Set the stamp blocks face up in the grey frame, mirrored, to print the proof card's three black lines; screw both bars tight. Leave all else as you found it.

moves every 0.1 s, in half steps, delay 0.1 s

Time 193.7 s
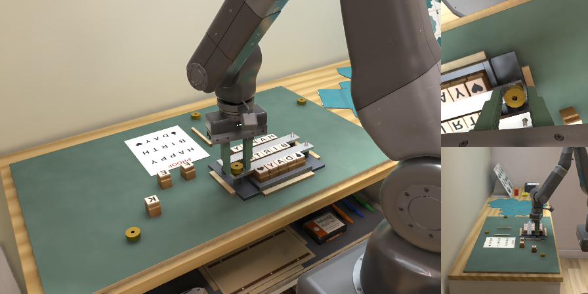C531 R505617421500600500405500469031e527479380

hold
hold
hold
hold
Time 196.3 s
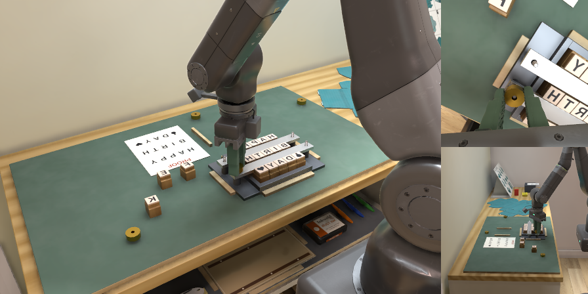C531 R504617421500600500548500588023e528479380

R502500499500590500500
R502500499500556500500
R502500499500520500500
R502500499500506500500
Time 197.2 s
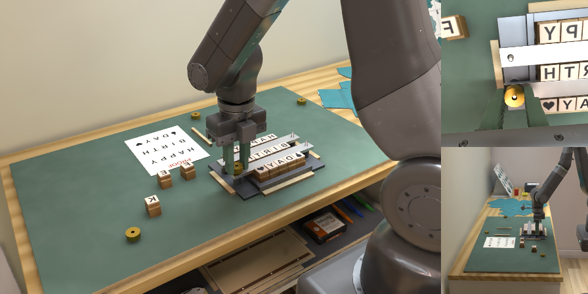C531 R504617421500600500589500545023e527479380

R502500499500572500500
R502500499500548500500
hold
hold
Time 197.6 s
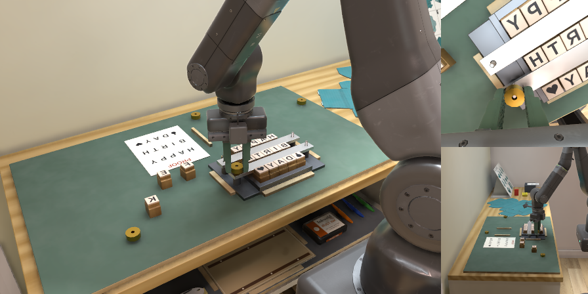C531 R504617421500600500600500503024e527479380

hold
R502500499500530500500
R502500499500548500510
R502500499500538500509
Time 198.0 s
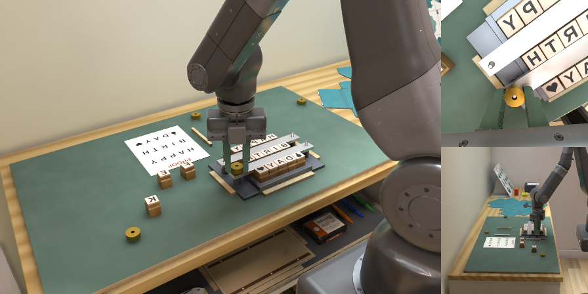C531 R504617421500600500600500496024e527479380

hold
R502500499500510500500
hold
hold
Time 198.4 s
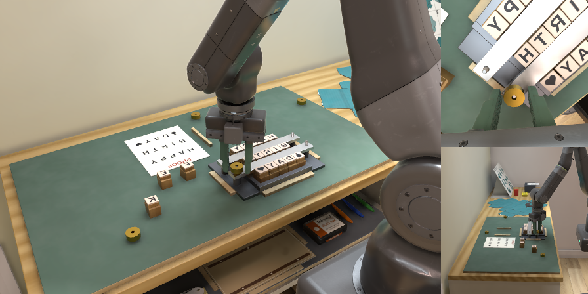C531 R505617421500600500598500480034e527479380

hold
hold
R496480497500496500507
R489460492500490500500
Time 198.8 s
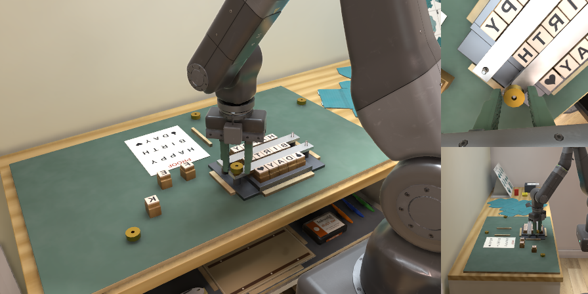C531 R504617421500600500598500479033e527479380

R470458474500466500500
R449468458500438500500
R436482448500422500500
R433492448498416501500
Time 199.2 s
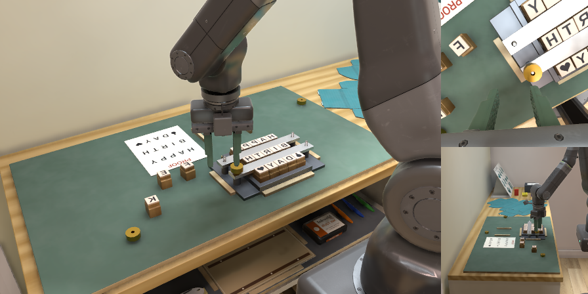C531 R496609415500600500599500512040e530476373

R433498448498416501500
R435498447500416500500
R435498447500414500500
R433500448498414501500
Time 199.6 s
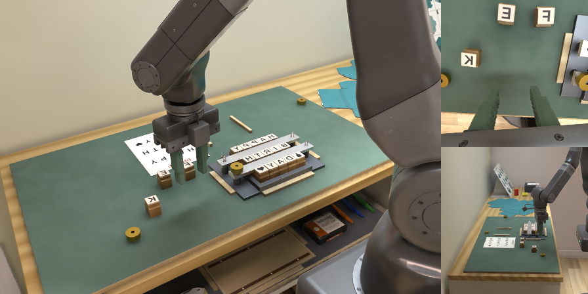C531 R481609403501600500572499569040e524477367

R433500448498416501500
R433502448499416503500
R436506448499418503500
R439512451500426500500
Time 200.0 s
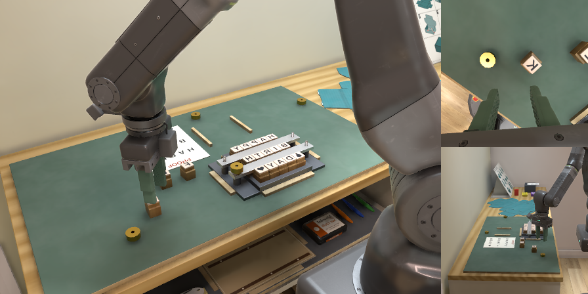C531 R465609392500600500516500599040e517479362

R456520463500450500500
R474524477498474501500
R489514490
hold
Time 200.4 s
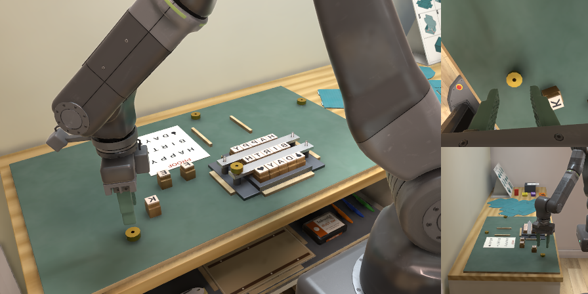C531 R456614385500600500483500599040e509483359

hold
hold
hold
R503516501
R503532501
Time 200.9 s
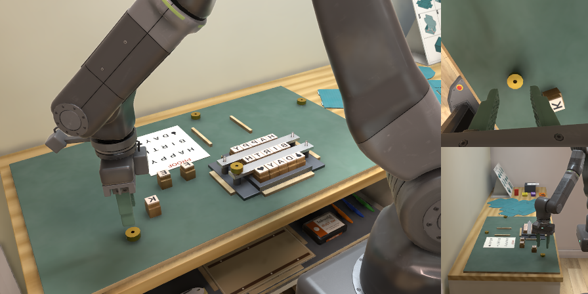C531 R456614385500600499483501599040e509483359

R501542502
R503542501
R503538501
R502530499501500502460
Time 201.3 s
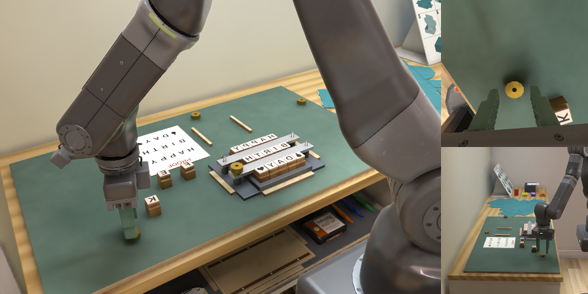C531 R456622385500600499483501599040e503487360

R502518499
hold
R502500499
hold
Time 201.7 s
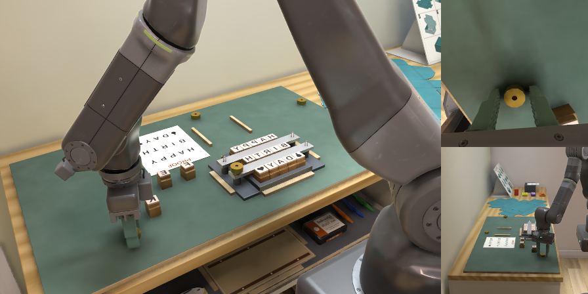C531 R456627385500600500483500599027e500490360

hold
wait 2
R503480501
R503458501500498500500
R508438507500488500500
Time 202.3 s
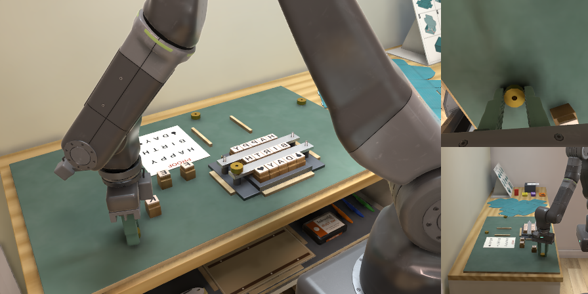C531 R456626385500600500483500599025e501489360

R517428516500472500500
R531438534500448500500
R548456550500428500500
R556474562500420500500
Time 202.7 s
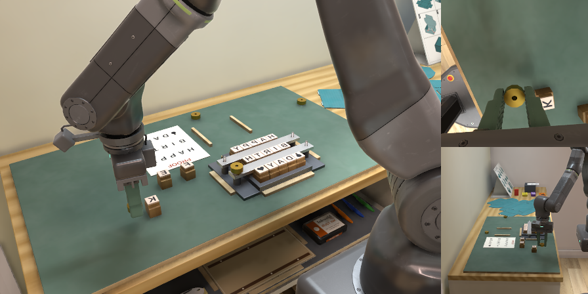C531 R460612389500600500462500592025e512482360

R559488565502418499500
R559498565502416499500
R559498565502416499500
R562498566500416500500
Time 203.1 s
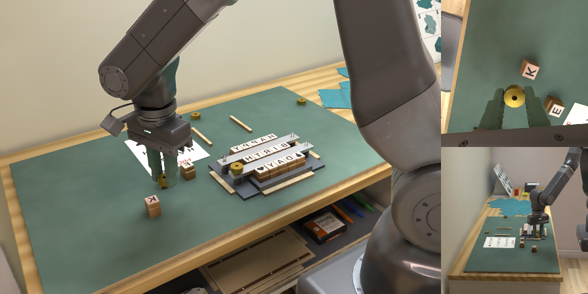C531 R471609401500600500420500560025e519479366

R560498567500416500500
R559500565502416499500
R559500565502416499500
R559504563500420500500
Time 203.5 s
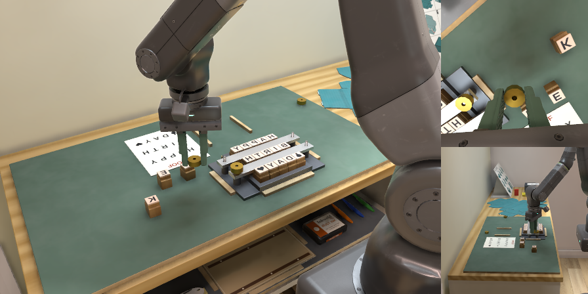C531 R485609417500600500400500493025e524478374

R557508559500430500500
R544514546502452499500
R527516529502476499500
R513510514
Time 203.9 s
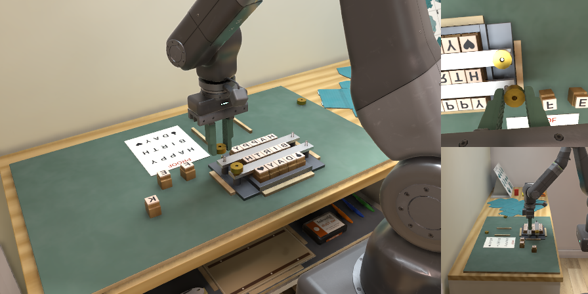C531 R497611430500600500416500446025e527479381

R506502504501498502500
hold
R501498497500500500500
hold
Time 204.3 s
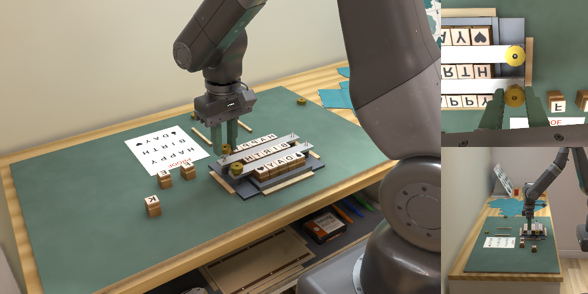C531 R499612431500600500418500443025e527480383

hold
R499504498
R499510498
R501512497
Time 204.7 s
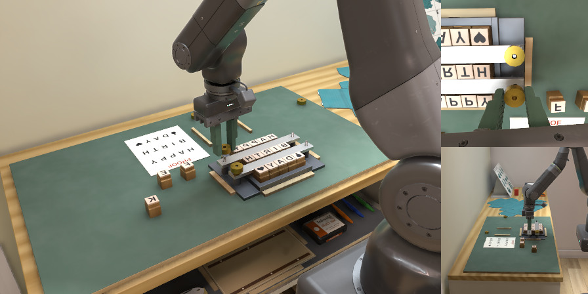C531 R498612431500600500418500443025e527480383

R502510499
R502506499
R502504499
hold
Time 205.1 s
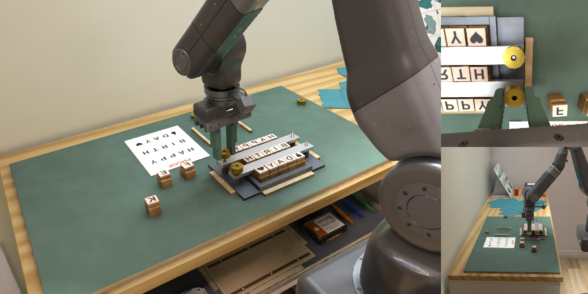C531 R498615431500600500418500443025e525481384

hold
hold
R502504499
R502508499500508500500
R502506499500546500500
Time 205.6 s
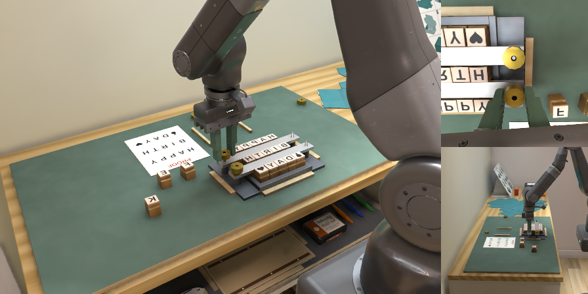C531 R498616431500600500418500443025e525482385

R502500499500588500500
R502500499500606500500
R502500499500610500500
R502500499500610500500
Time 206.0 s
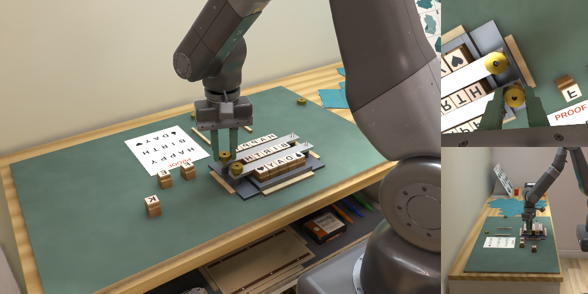C531 R498617431500600500400500494025e524482385

R502500499500610500500
R501500497500610500500
R501500497500610500500
R501500497500610500500
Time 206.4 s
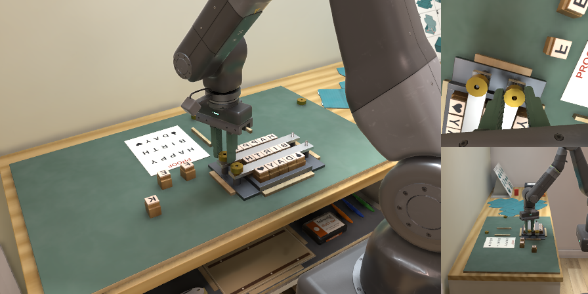C531 R498617431500600500428500570025e524482385

R501500497500610500500
R501500497500610500500
R501500497500612500500
R501500497500612500500
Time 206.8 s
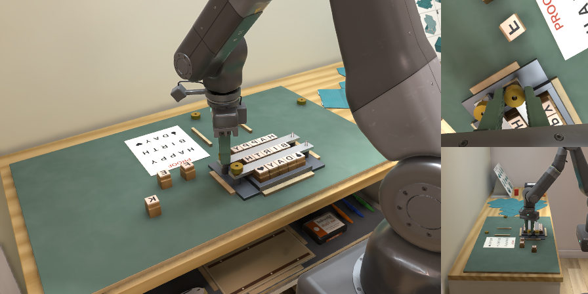C531 R498617431500600500503500600025e524482385

R501500497500610500500
R501500497500610500500
R501500497500610500500
R501500497500610500500
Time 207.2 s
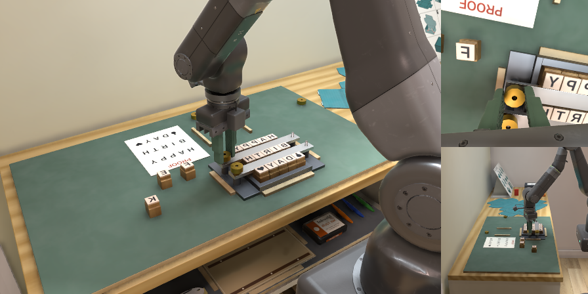C531 R498617431500600500577500564025e524482385

R501500497500610500500
R501500497500610500500
R501500497500610500500
R501500497500610500500
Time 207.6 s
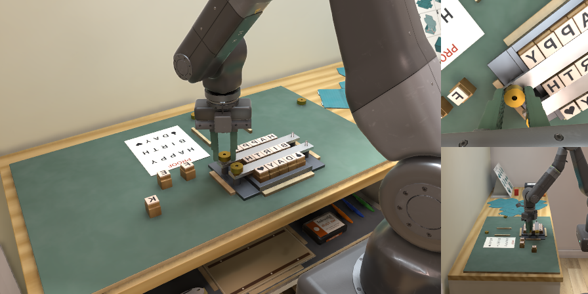C531 R498617431500600500599500486025e524482385

R501500497500610500500
R499500498500610500500
R499500498500610500500
R501500497500612500500
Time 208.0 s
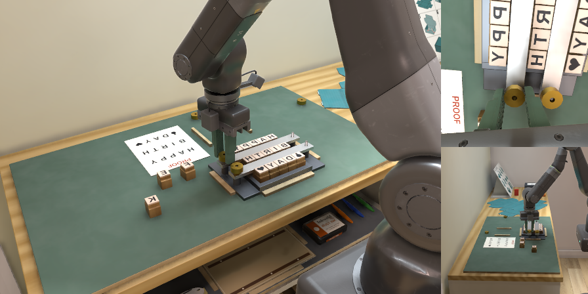C531 R498617431500600500557500418025e524482385

R502500499500612500500
R502500499500610500500
R502500499500602500500
R501500497500564500500
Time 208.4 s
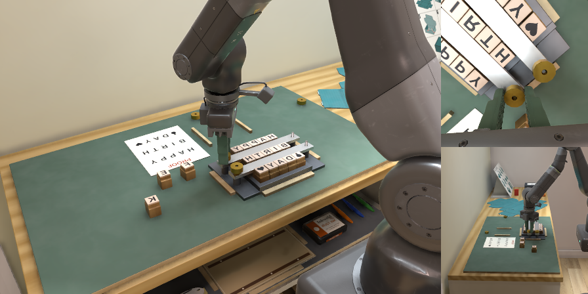C531 R498617431500600500476500403025e524482385

hold
hold
R501498497500500500500
hold
R501500497500500500510
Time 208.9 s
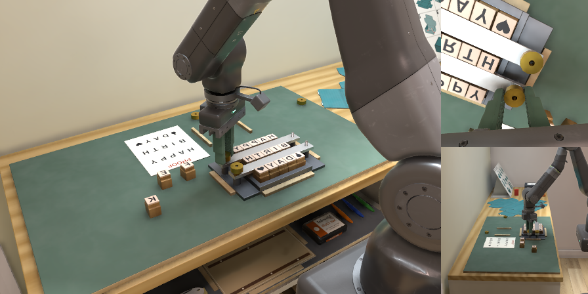C531 R498617431500600500450500414025e524482385

R501500497500500500507
hold
hold
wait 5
R500498500
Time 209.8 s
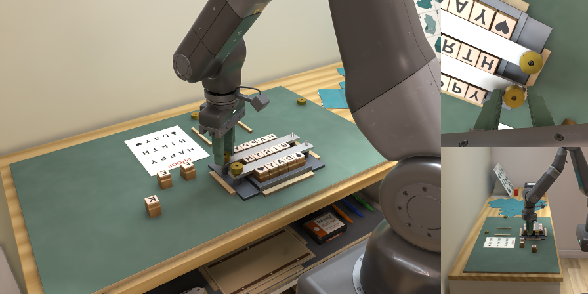C531 R498617431500600500450500414032e524482385

R500498500500492500500
R502498499500454500500
R504498500501414502500
R504498500501396502500
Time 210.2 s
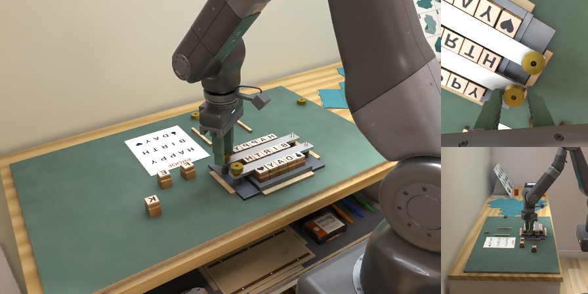C531 R498617431501600500463500407032e524482385

R502498499500392500500
R501498497500392500500
R501500497500392500500
R502500499500392500500
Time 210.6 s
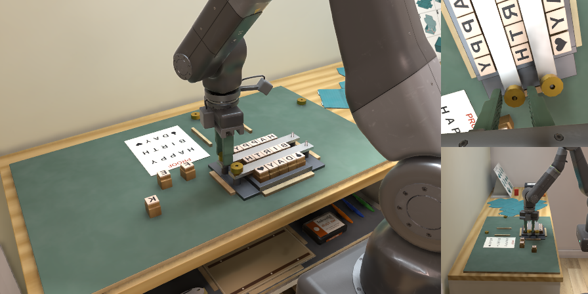C531 R498617431500600500541500409032e524482385

R502498499500392500500
R502498499500392500500
R502498499500392500500
R502500499500392500500
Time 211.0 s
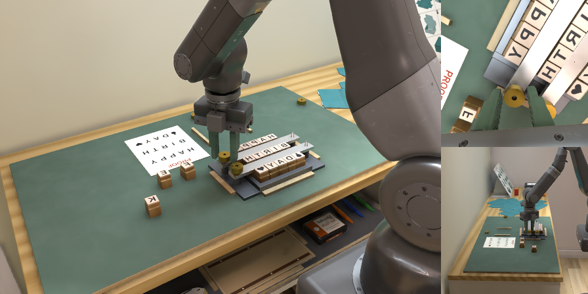C531 R498617431500600500595500468032e524482385

R502500499500392500500
R502498499500392500500
R502498499500392500500
R501498497500392500500
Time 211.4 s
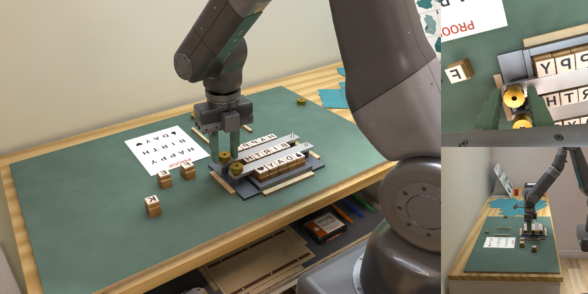C531 R498617431500600500593500538032e524482385

R501500497500392500500
R502498499500392500500
R502498499500392500500
R502498499500392500500
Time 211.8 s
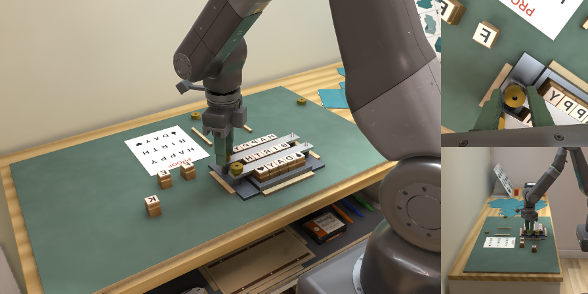C531 R498617431500600500526500596032e524482385

R502500499500392500500
R502500499500392500500
R502498499501392502500
R502498499501392502500
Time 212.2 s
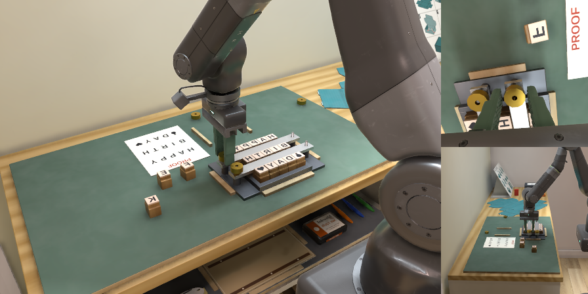C531 R499617431500600499448501585032e524482386

R502498499500392500500
R501500497500392500500
R501500497500392500500
R502498499500392500500
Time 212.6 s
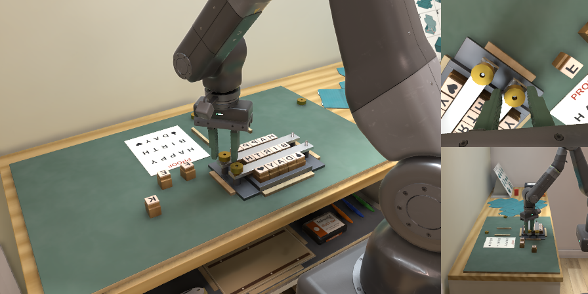C531 R498617431500600500402500520032e524482385

R500498500500400500500
R502498499501438502500
R502500499501478502500
R502500499500496500500
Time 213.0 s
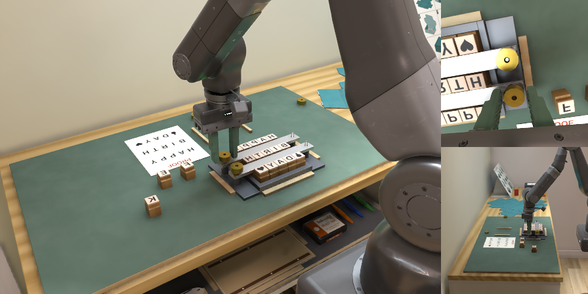C531 R498617431501600500410500457032e524482385

R502498499500500500468
hold
hold
hold
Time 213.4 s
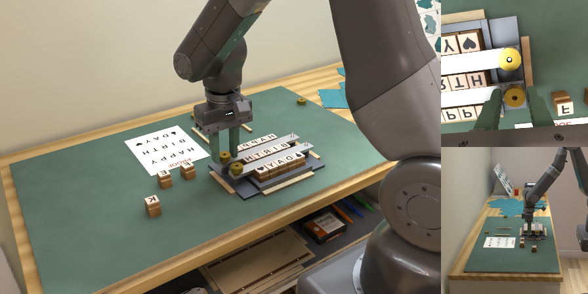C531 R499617431500600500412500453028e524482385

R502500499500508500500
R502500499500546500500
R502500499500586500500
R502500499500604500500
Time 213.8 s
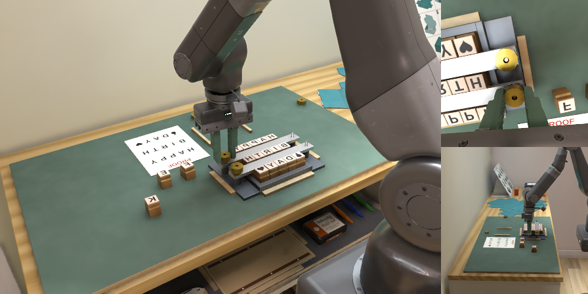C531 R498617431500600500409500459023e524482385

R502500499500608500500
R502500499500608500500
R501500497500608500500
R501500497500608500500
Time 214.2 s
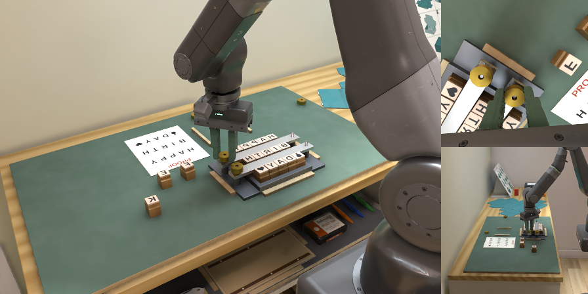C531 R498617431500600500410500544023e524482385

R502500499500608500500
R502500499500608500500
R502500499500608500500
R502500499500608500500
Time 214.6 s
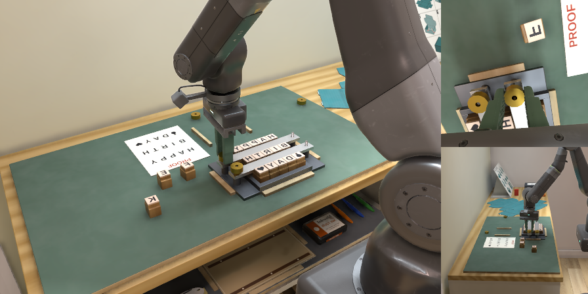C531 R498617431500600500471500596023e524482385

R502500499500608500500
R502500499500608500500
R502500499500608500500
R502500499500608500500
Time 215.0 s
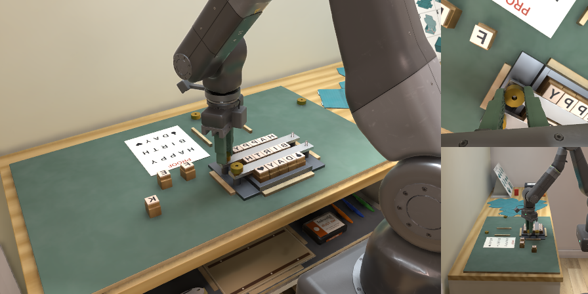C531 R498617431500600500550500587023e524482385

R502500499500608500500
R502500499500608500500
R502500499500608500500
R502500499500608500500
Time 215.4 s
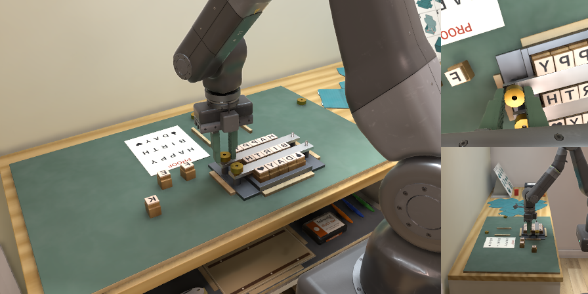C531 R498617431500600500597500523023e524482385

R502500499500608500500
R502500499500608500500
R502500499500608500500
R502500499500608500500
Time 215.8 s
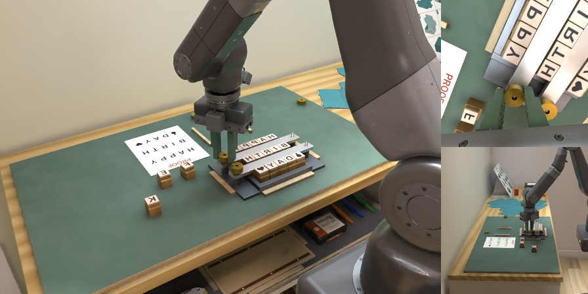C531 R498617431500600500583500445023e524482385

R502500499500608500500
R502500499500608500500
R502500499500608500500
R502500499500608500500
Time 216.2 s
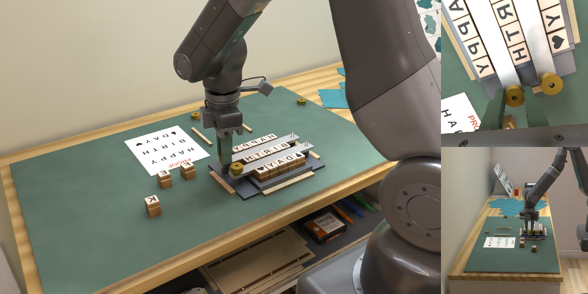C531 R498617431500600500517500401023e524482385

R502500499500600500500
R502500499500562500500
R502500499500522500500
hold
